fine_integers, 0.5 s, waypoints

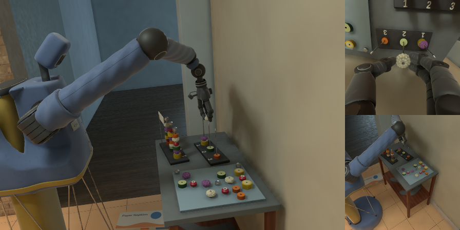R 833 110 225, 14 1 -99, -15 99 -1, 30, tips 0 -27 176, 15 25 178, -15 26 178. Base. Camera 556 -1371 736, 5 95 -31, 99 -8 -9
83260,11031,22526,-2244,29875,-29,3004,0,-2684,17622,1517,2527,17802,-1517,2615,17760,0,0,0

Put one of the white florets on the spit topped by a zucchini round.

83237,10994,12646,-2217,28455,112,1515,0,-1917,17394,1517,1754,17606,-1517,1944,17578,1,-1,-1
